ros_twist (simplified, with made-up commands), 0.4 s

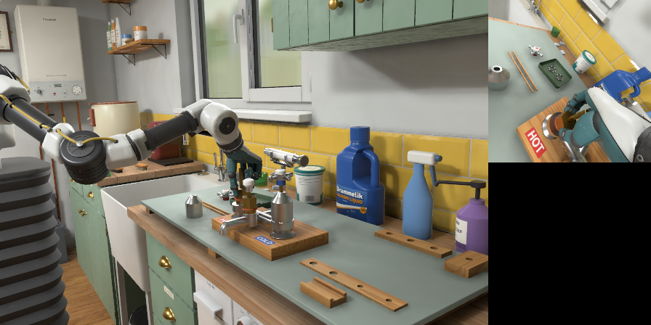R 508 -532 146, 0 0 -100, 95 32 0, 30, tips 15 23 124, 24 67 125, 6 70 125, -10 40 65, -21 39 59. Base. Camera -172 -1388 416, 62 76 -18, 77 -64 -4

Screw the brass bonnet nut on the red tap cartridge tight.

twist: {linear: {x: 0.000, y: 0.000, z: -0.001}, angular: {x: -0.01, y: -0.01, z: -0.31}}
gripper: {position: 0.014}
thumb: {thumb_x: 0.001, thumb_y: 0.009, thumb_z: -0.003}
index: {index_x: 0.000, index_y: -0.007, index_z: -0.001}
middle: {middle_x: 0.001, middle_y: -0.006, middle_z: -0.001}
ring: {ring_x: 0.000, ring_y: 0.000, ring_z: -0.007}
little: {little_x: 0.001, little_y: 0.001, little_z: -0.007}
cmd_vel: {linear: {x: 0.000, y: 0.000}, angular: {z: 0.000}}
